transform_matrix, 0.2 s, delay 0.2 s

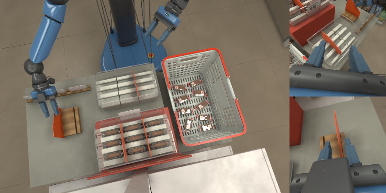R 515 -495 290, 80 -7 -59, -9 -100 -1, 34. L 382 38 462, 43 -73 -54, -88 -47 -6, 56. Base. Camera 809 -132 1210, -25 8 -96, 30 95 0
right matrix: 0.590 -0.086 0.803 0.515 -0.057 -0.996 -0.065 -0.495 0.806 -0.007 -0.592 0.290; gripper: 0.034
left matrix: 0.210 -0.880 0.426 0.382 -0.499 -0.471 -0.728 0.038 0.841 -0.060 -0.537 0.462; gripper: 0.056
base: 0.000 0.000 0.000

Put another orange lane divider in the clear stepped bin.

right matrix: 0.594 -0.089 0.799 0.552 -0.059 -0.996 -0.067 -0.499 0.802 -0.007 -0.597 0.259
left matrix: 0.211 -0.880 0.425 0.383 -0.499 -0.471 -0.728 0.038 0.841 -0.059 -0.538 0.461
